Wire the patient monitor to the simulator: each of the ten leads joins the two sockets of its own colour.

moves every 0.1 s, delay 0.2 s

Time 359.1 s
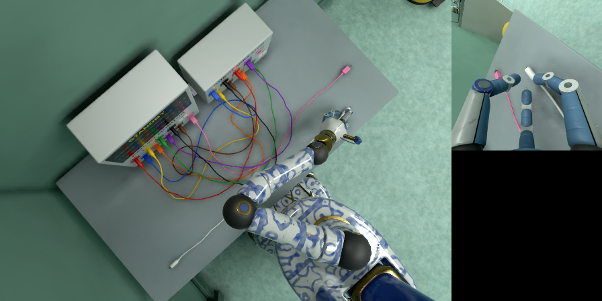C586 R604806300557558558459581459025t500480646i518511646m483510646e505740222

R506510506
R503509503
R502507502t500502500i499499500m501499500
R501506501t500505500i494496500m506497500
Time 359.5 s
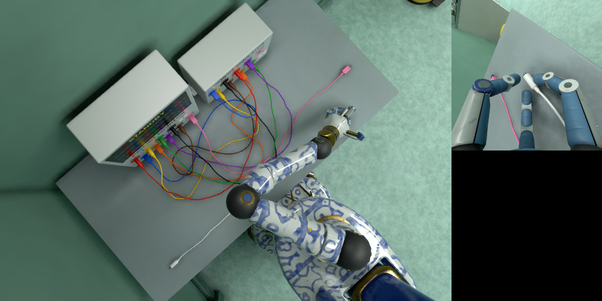C586 R608811304558559556457580459025t500480646i518511646m483510646e508742228

R500506500i492495500m508496500
R500506500t500505500i497499501m504499501
R500505500t500505500i500502501m500502501
R500504500t500501500i498503500m502502500
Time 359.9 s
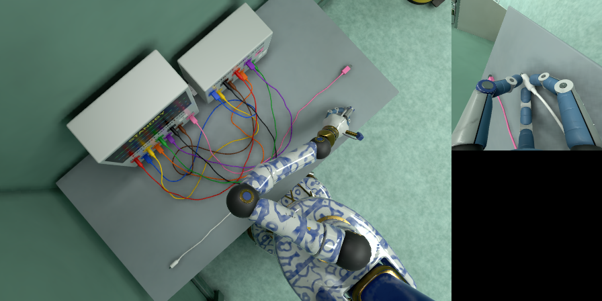C586 R608813304558559556457581459013t500484646i513504646m487505646e508746229

R501504500t500502498i494501498m506501498e499509498
R501505500t500504497i490500496m510499496e499511498
Rt500507496i489499495m512499494e499510498
R500500501t500506497m512500495
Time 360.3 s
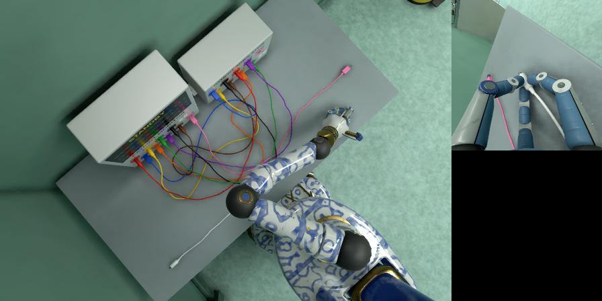C586 R608814304558559556458581459010t500487646i512502645m487502645e507747228

R500496501i490501497
R500492500i489500496
R500488500t500502499i488498495m511497495
R500487500i487497494m512497495
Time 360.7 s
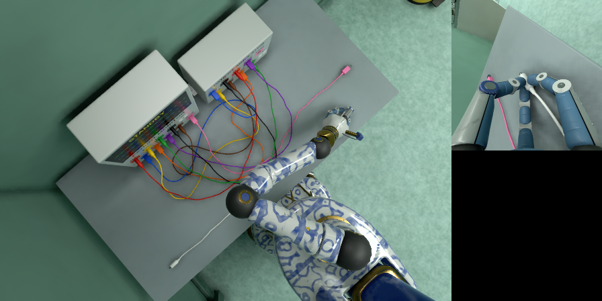C586 R609813304558559556457580459007t500490644i513503645m488503645e507748228

R500488500
R500493500m512497494
Rt500500501i488497494
hold
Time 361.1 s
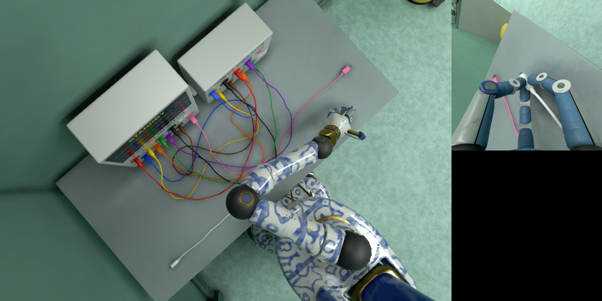C586 R608808304558559556457580459007t500491644i512503645m488503646e507743228

hold
R499494501t500501499i487497494
R497488503
R495479506500498499500i487498494m513498494
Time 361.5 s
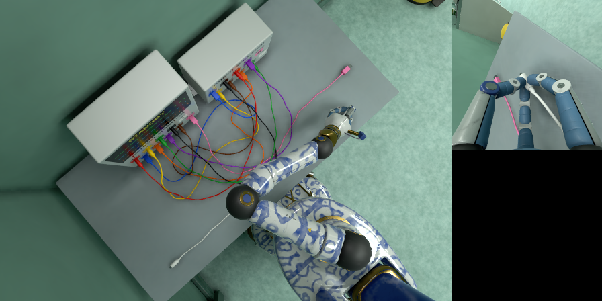C586 R608808304558559556457580459007t500490645i512503645m488503646e507743228

R491472510500496499500e501476494
R483469515501492500500t500500501
R475473519501487500500m512498494
R469484522500483500500
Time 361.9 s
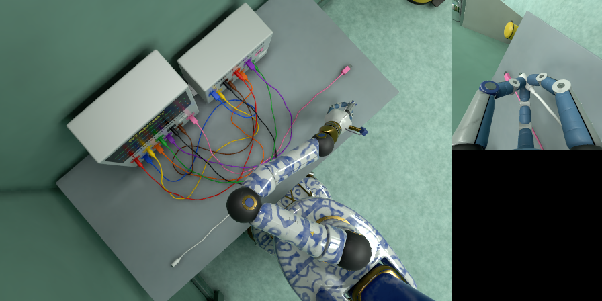C586 R605799307556559558460581457007t500490644i512503645m488503646e508734227

R467494522500482500500m513498494
R466499522501481500500
R466500522501481500500e495522497
R466500522501481500500e497521500
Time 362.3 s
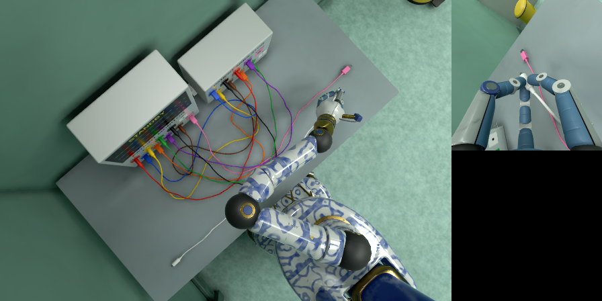C586 R592793317540559570470581449007t500490645i512503645m488503646e507732223

R467500522501481500500e499518503
R469500521500480500500e501515508
R471500520500480500500
R474500517501480500500
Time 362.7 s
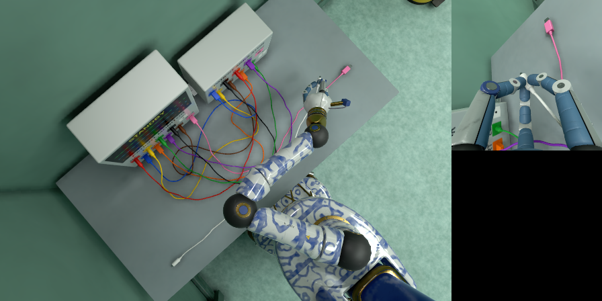C586 R577793326520559579486581443007t500490645i512503645m488503646e506740223

R479501512501481500500
R481501509501481501500e508510517
R484501509500481501500e509510518
R484501509500481500500i486498493e510509520
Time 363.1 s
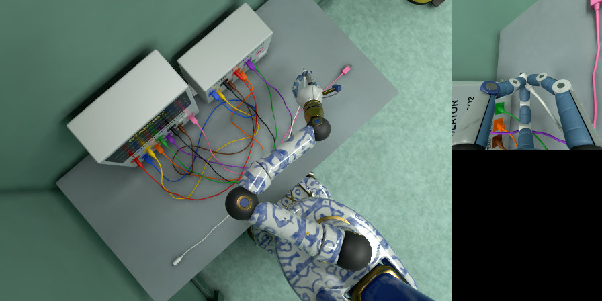C586 R566793333498558581502581442007t500490645i512503645m488503646e507744227

R484501509500481500500
R484501509501481501500
R485503509500481501500
R484501509500481501500m514498493e515504523
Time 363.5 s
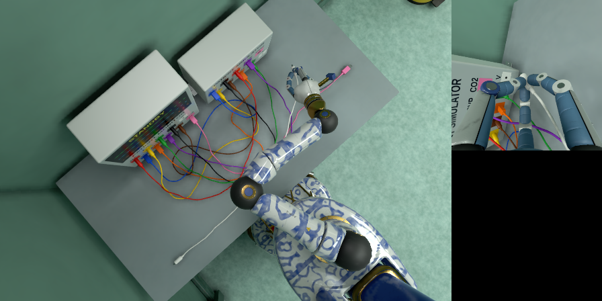C586 R558793337476558578518581444007t500490645i512503645m488503646e511747235

R484501509500481500500e515506521
R483503510500481500500e516506521
R482506512500482501500e516496521
R482514514501487501500e514494517
